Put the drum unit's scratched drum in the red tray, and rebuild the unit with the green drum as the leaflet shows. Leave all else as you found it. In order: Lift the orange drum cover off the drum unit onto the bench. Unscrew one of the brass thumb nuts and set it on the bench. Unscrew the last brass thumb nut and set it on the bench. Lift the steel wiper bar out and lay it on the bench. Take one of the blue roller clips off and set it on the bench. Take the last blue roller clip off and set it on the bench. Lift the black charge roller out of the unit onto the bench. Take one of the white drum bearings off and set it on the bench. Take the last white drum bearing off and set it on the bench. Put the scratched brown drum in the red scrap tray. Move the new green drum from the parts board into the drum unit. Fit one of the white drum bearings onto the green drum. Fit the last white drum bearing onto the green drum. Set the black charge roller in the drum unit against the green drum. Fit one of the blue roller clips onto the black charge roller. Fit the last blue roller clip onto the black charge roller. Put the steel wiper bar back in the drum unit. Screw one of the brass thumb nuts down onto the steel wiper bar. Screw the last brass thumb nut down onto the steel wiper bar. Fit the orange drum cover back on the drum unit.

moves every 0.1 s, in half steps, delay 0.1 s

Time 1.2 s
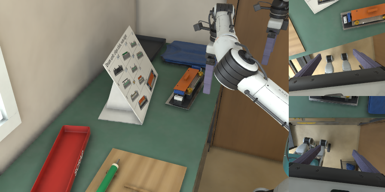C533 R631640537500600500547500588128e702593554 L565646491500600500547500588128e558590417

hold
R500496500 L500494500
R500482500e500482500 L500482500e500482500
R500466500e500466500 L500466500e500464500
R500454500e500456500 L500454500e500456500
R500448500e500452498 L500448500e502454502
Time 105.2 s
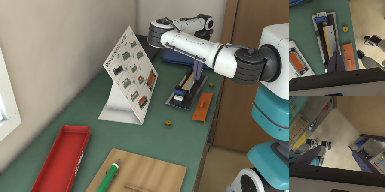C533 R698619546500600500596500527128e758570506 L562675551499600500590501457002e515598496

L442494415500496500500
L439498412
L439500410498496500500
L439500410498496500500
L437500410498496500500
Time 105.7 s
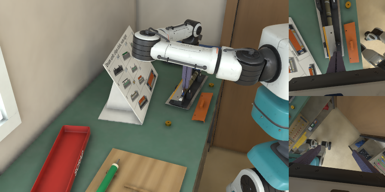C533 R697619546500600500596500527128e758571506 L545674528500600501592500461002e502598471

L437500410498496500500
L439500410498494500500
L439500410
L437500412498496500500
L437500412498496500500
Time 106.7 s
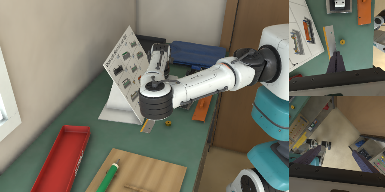C533 R697619546500600500596500527128e758571506 L515681485500600500594500467002e509609411

L500564498
L500544500
L500528502
L500518500
L500508500
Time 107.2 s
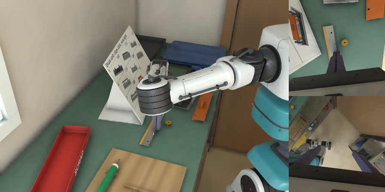C533 R697619546500600500596500527128e758571506 L514694485500600500594500467002e508608413

hold
hold
L500500500502500500520
hold
hold
hold
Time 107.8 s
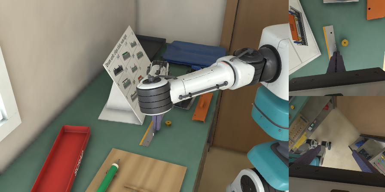C533 R698619546500600500596500527128e758571506 L514695485499600500594500467002e508608413

hold
hold
hold
hold
L500486500
L500468500e505506495
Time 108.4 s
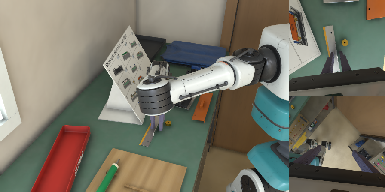C533 R697619546500600500596500527128e758571506 L514695485500600500594500467022e508608412

L502442502e507510491
L505422509e502510498
L516422528498502498500
L529436550498504498538
L541462575498506500500
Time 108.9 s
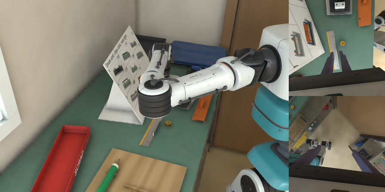C533 R698619546500600500596500527128e758571506 L517677489500600500594500466022e508609413

L549484590500506500500
L552496594500506500500
L552500594500506500500
L552502596502506500500
L554502593502506498500e502474615
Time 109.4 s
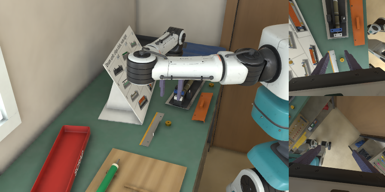C533 R697619546500600500596500527128e758571506 L530674513499600499592500461060e499603442

L548504582502506498500e508482598
L536506568502504500500e513490581
L522514541
L509514519
hold
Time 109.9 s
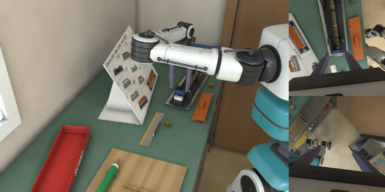C533 R698619546500600500596500527128e758571506 L540676530500600499591500458060e501599467

L500502500
hold
hold
L500512500
L500524500500502500500
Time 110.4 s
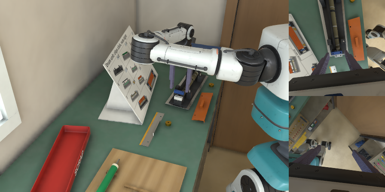C533 R697619546500600500596500527128e758571506 L540677531500600500591500458060e501599467

L500524500
L500516500
hold
L500502500
L500500500500500500460
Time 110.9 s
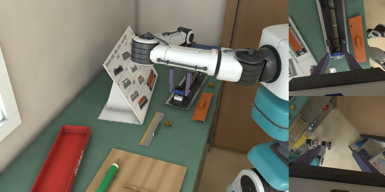C533 R697619546500600500596500527128e758571506 L541681531500600500590500457060e501601468

L500500500500500500460
L500500500500500500460
hold
L500500500500500500460
L500500500500500500490
L500500500500500500490
L500500500500500500490
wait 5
L500474500
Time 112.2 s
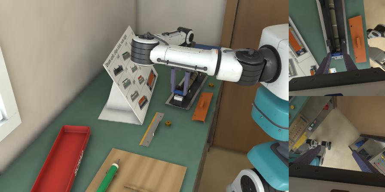C533 R697619546500600500596500527128e758571506 L540681531500600500590500457045e501601468

L500450500
L502458500
hold
L500500500
hold
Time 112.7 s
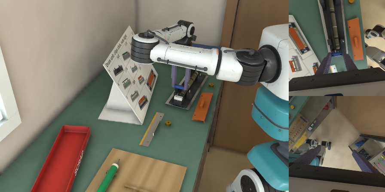C533 R697619546500600500596500527128e758571505 L541674531500600500590500457045e501599467

L498500502
L498500512500494500500
L496500527500484500500
L489500550500462500500
L485500569500442500500e517490552
L485500577502428502500
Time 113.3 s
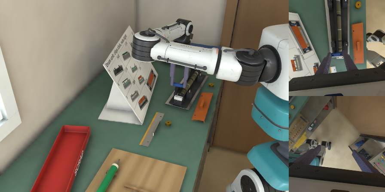C533 R697619546500600500596500527128e758571506 L539674537500600500596500470045e503599472

L483500577502420502500
L482502575502416500500
L484500573502416500500
L486502573502416502500e532496556
L486508573500416502500e536498554
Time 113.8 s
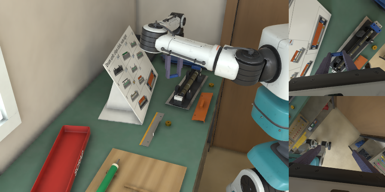C533 R697619546500600500596500527128e758571506 L535675557501600499590500543045e509598487

L485524569502418502500e536512552
L486548559502424500500e535524550
L489568538502442500500
L497576519502464502500
L499562504502484502500
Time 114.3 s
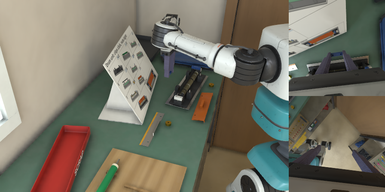C533 R697619546500600500596500527128e758571506 L532684573501600499541500591045e519603501

L500542500
L500528500
L500518500500500500500
L500510500
hold
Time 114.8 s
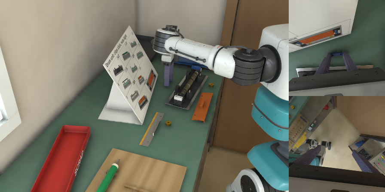C533 R697619546500600500596500527128e758571506 L532695574500600500534500594045e521608502

hold
L500500500500500500515
hold
hold
hold
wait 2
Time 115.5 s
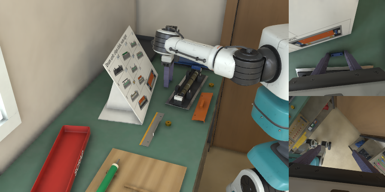C533 R697619546500600500596500527128e758571506 L532696574500600500533500594060e521608502

hold
L500486500
L500468500500502500500
L500442500500510500500
Re500498500 L506424501500524500500e497460496
L523420509500550500500e507460509
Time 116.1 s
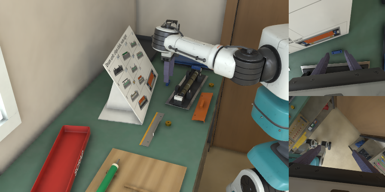C533 R697619546500600500596500527128e758571506 L532686574500600500539500592060e520606502

L543434518498576500500e521472519
L558460524498586500500e530486528
L562480526500588500500e533492532
L564494525500588500500
L566500527500588500500
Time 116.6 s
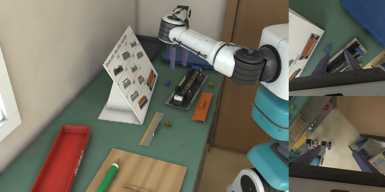C533 R697619546500600500596500527128e758570505 L545674580500600500590500543060e525599506

L569502529500588500500
L569502529500586500500
L569504529500576500500e551504531
L562508526500560500500e551502529
L541512518502536500500
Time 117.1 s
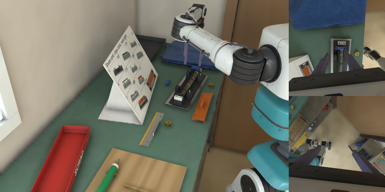C533 R697619546500600500596500527128e758570505 L564675587500600499595500468060e538601516

L519516507502516500500
L505510503
hold
L500500500500500500500
hold
L500502498
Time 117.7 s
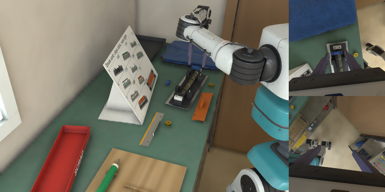C533 R698619546500600500596500527128e758570506 L568677589500600500590500457060e542602518

L500512500
L500522500
L500522500
L500516500
hold
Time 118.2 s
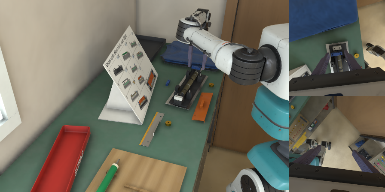C533 R697619546500600500596500527128e758570506 L568681588500600500590500457060e543604518

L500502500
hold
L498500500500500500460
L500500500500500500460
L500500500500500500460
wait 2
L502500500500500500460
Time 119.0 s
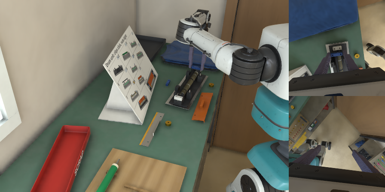C533 R697619546500600500596500527128e758570506 L568681589500600500590500457045e542605518

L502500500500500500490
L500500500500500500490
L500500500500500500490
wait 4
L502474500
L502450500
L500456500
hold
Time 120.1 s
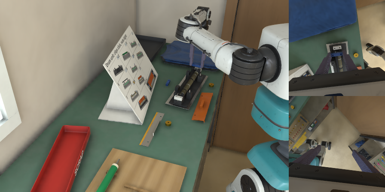C533 R697619546500600500596500527128e758570506 L568676589500600500590500457045e542602518

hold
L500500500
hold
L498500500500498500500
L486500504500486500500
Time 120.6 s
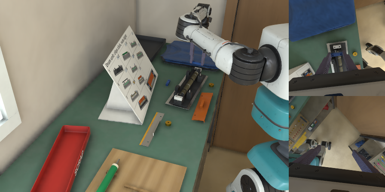C533 R698619546500600500596500527128e758570506 L568674588500600500590500457045e542601518

L477500505500468500500
L465502507500442500500e498496500
L457502510500422500500
L457502512500414500500
L461508510500412500500
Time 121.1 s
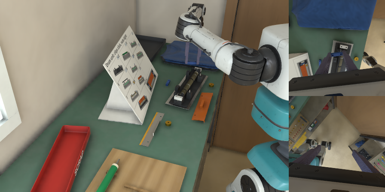C533 R697619546500600500596500527128e758571505 L561675590500600500600500497045e542601518

L465514509500412502500
L467520507500410502500e504506501
L471528506500410500500e507510503
L475536508502414500500e504518501
L484552504502428500500e507528505
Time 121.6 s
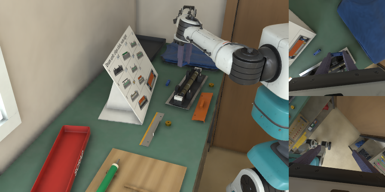C533 R698619546500600500596500527128e758570505 L551679593500600500569500572045e543604519

Re501506504 L492562503500446502500e513532504
L498558500500470502500
L500544500
L500526502
L500520500
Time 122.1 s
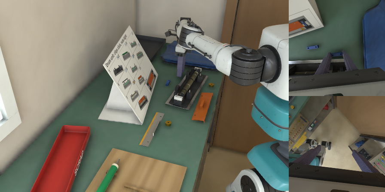C533 R698619546500600500596500527128e758571506 L549693593499600500533500594045e546611519

L500510500
hold
hold
L500502500500498498515
L500500500
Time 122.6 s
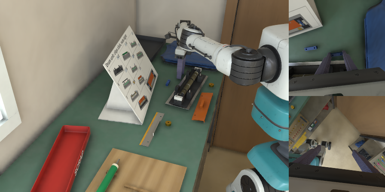C533 R698619546500600500596500527128e758571506 L549695593500600500534500594045e546613520

hold
hold
hold
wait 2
L500486500
L500470500500502500500
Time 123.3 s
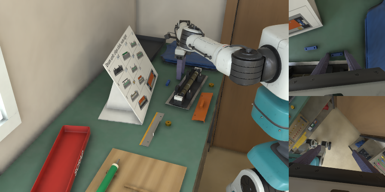C533 R697619546500600500596500527128e758571506 L549696593500600500533500594060e546613520

L500444498500512500500
L501426494500526500500
L501428478500550500500
L505442461498572500464e447456467
L505464449498584500500e444464463
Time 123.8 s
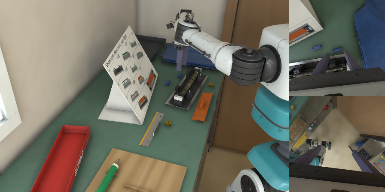C533 R698619546500600500596500527128e758571506 L550681591500600500552500585060e540605517

L508482444500586500500
L508496440498586500500
L506496443498586500500
L508500440498586498500e458496459
L507502436498584498500e460490457
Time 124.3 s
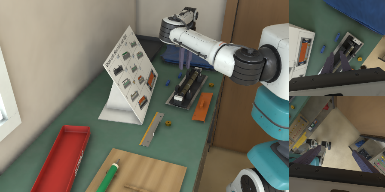C533 R697619546500600500596500527128e758571506 L551675576499600501598501522024e525600506

L507504436498576500500
L508508440498564500500
L506514459498540498500
L503516481498518498500
L501510496
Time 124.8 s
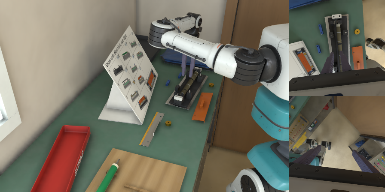C533 R697619546500600500596500527128e758571506 L553677561500600501592500460024e516599496

hold
L500500500500500500500
hold
L500502500
L500508500
L500516500
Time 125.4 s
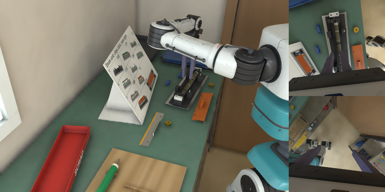C533 R697619546500600500596500527128e758571506 L553679560500600500590500457024e515600496

L500522500
L500526500
L498520500
L498512500
hold
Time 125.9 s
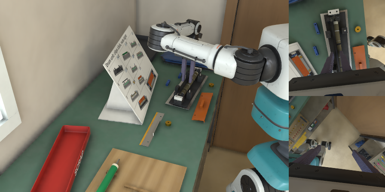C533 R697619546500600500596500527128e758571506 L553684560500600500590500457024e516603497

hold
L500500500500500500476
hold
hold
hold
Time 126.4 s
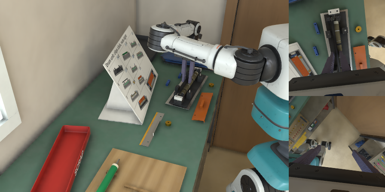C533 R697619546500600500596500527128e758571506 L553685560500600500590500457011e516603497

hold
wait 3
L500490500
L500480500
L500468500
L496464499
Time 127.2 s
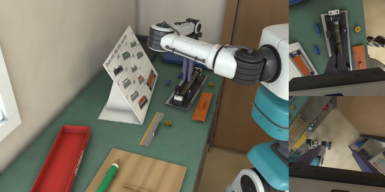C533 R697619546500600500596500527128e758571506 L553682560500600500590500457011e515602496

L475466497500498500500
L453476495500494500500e484482476
L426490492500490500500
L414504492500488500500
L426526492500490500500
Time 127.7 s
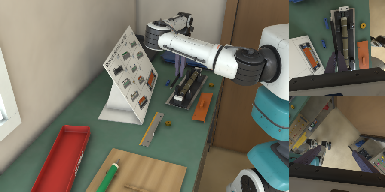C533 R698619546500600500596500527128e758571506 L540676559500600500593500462011e512599491

L451546495500492502500
L475562497
L492570501
L500558500500500500500
L502538500
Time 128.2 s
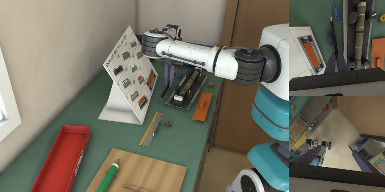C533 R697619546500600500596500527128e758571506 L531690558500600500594500467011e510605488

L500524500
L500518500
hold
L500502500
hold
hold
L500500500500500500513
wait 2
